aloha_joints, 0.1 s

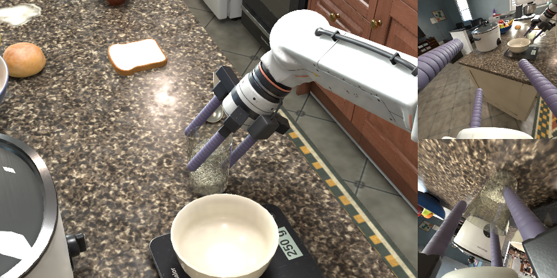R joints 104 -12 -73 101 137 -77 30, 626 -594 71, 55 -18 -82, -78 25 -58, 78. L joints 101 61 75 127 0 12 86, 609 32 229, 57 -81 -12, -82 -57 0, 116. Torso joints 733. Camera 902 75 735, -29 -69 -66, -92 38 1
[1.762, 1.062, 1.309, 2.217, -0.007, 0.207, 1.501, 1.00, 1.818, -0.205, -1.275, 1.769, 2.384, -1.335, 0.531, 0.68, 0.733]

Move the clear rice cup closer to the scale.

[1.762, 1.061, 1.309, 2.216, -0.006, 0.207, 1.502, 1.00, 1.820, -0.201, -1.272, 1.765, 2.382, -1.339, 0.535, 0.89, 0.733]
